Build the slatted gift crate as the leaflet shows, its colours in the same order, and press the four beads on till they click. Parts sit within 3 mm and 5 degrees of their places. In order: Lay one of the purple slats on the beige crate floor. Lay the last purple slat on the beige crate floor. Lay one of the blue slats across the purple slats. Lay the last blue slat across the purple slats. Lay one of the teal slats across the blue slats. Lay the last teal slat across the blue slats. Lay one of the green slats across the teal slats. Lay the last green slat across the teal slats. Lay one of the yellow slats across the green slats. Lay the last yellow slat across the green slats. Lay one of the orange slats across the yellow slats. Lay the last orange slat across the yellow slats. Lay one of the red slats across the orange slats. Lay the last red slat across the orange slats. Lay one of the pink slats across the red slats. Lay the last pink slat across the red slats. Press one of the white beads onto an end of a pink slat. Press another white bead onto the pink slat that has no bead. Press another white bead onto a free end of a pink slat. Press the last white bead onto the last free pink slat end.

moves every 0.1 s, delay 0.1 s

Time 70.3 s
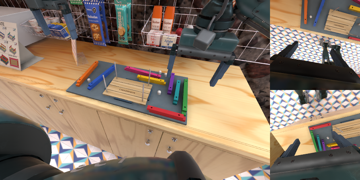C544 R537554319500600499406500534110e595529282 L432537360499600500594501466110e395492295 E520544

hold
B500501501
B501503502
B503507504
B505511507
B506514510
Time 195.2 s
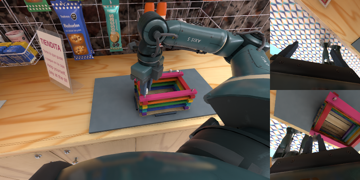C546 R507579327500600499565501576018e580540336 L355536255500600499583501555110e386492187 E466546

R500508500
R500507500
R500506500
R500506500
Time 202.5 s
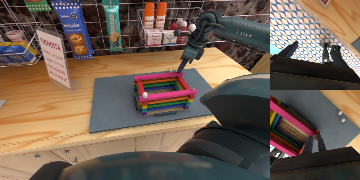C546 R550583366485599509551500586017e610534306 L355536255500600499583501555110e386492188 E466546

hold
hold
hold
R499500501
R499499501
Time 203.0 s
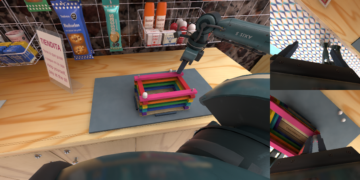C546 R551584366485599509551500586017e610533306 L355536255500600499583501555110e386492188 E466546

hold
hold
R499498501
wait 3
R499500501500500501514
R499500501500500501511
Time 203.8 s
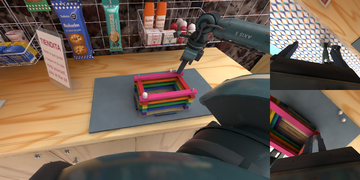C546 R550584366485599508551500586017e610534306 L355536255500600499583501555110e386492188 E466546

R500500500
hold
R500498500500500500508
R500488500
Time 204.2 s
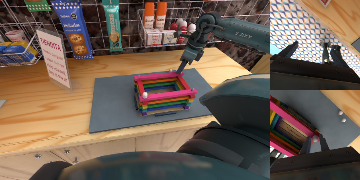C546 R550584366485598508551501586030e610534306 L355536255500600499583501555110e386492188 E466546

R501477500
R502465504500498499500
R504462511500494498500
R509484524498487497500
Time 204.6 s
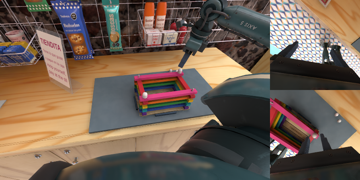C546 R551572368485599508549500587036e609534307 L355536255500600499583501555110e386492188 E466546

R515513538498480495500
R518534547498476494500
R519542550498474493500
R519545550499473493500e471510531
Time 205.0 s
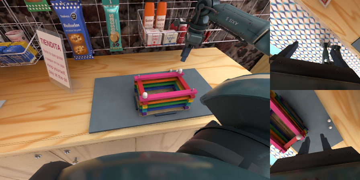C546 R557578384490600501521501598036e602536318 L355536255500600499583501555110e386492187 E466546

R519544548501474493500
R515533538502480494500
R510523524501487496500
R506512512501493498500
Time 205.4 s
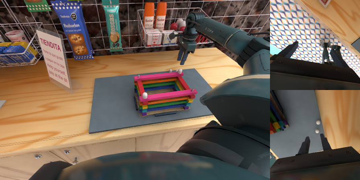C546 R564594402498600499488501599036e589541330 L355536255500600499583501555110e386492187 E466546

hold
R501501501501500499500
hold
R500502500500500500497
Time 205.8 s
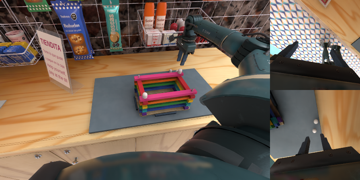C546 R565596404500600499484500599036e586542332 L355536255500600499583501555110e386492187 E466546

R500511500
R500523500
R499534500
R499539499
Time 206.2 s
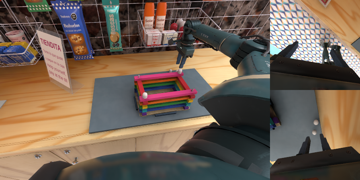C546 R565603404500600499484501599033e586544332 L355536255500600499583501555110e386492187 E466546

R500529500501500499500
R500514500501500499467
R499504500
hold
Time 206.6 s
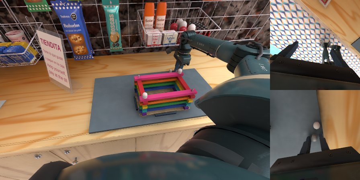C546 R565614404501600500484500599024e585547332 L355536255500600499583501555110e386492187 E466546

R500500500
hold
hold
R500499499
R499493493
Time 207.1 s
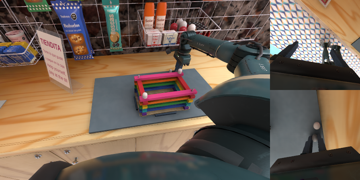C546 R565614403500600500484500599017e585547332 L355536255500600499583501555110e386492187 E466546

R498483485
R497469472
R496458461
R495452454
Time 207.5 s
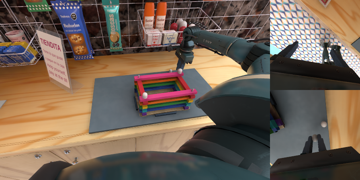C546 R564604395501600501484499599017e592544327 L355536255500600499583501555110e386492187 E466546

R494450452
R494452450
R494456447
R493467442
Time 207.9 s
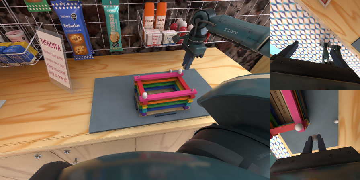C546 R561583374500600501484499599017e605536314 L355536255500600499583501555110e386492187 E466546

R492479437e521493465
R492490434
R493497437
R494500452
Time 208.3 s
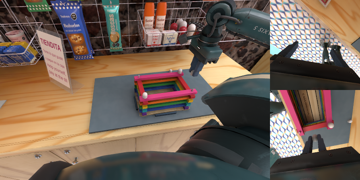C546 R558575347501600501484499599017e613532299 L355536255500600499583501555110e386492188 E466546

R496500469
R498501485
hold
hold
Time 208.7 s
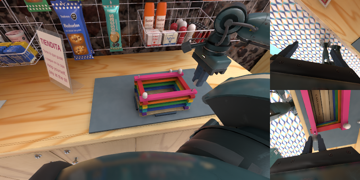C546 R557575335500600500484500599017e616530290 L355536255500600499583501555110e386492188 E466546

hold
R499505500
R499511500
R499513501
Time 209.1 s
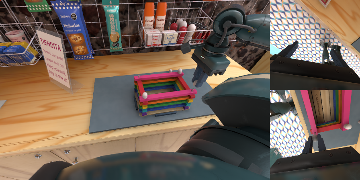C546 R556576335500600500484500599017e616530290 L355536255500600499583501555110e386492187 E466546

R500513501
R500511500
R500508499
R500506500
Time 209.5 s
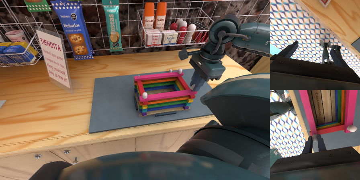C546 R556582335500600499484501599017e616530290 L355536255500600499583501555110e386492187 E466546

R500506500
R500506500
R500505500
R500504501
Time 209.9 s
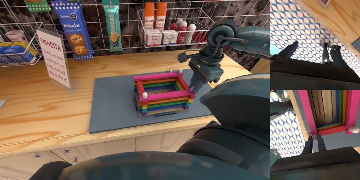C546 R556584335500600500484500599017e616529290 L355536255500600499583501555110e386492188 E466546

R500503501
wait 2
R500501501
R500499501
R500498501
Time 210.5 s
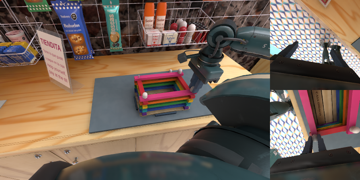C546 R556584335500600499484501599017e616529290 L355536255500600499583501555110e386492188 E466546

hold
hold
R500499500
R500500500501500500514
R500500500501500500511
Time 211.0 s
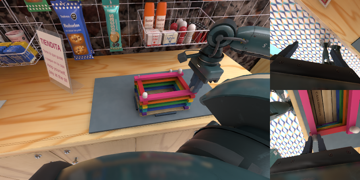C546 R556584335500600499484501599018e616529290 L355536255500600499583501555110e386492187 E466546

hold
hold
R500498500500500500507
R500483500e500505502
R500468502500499500500
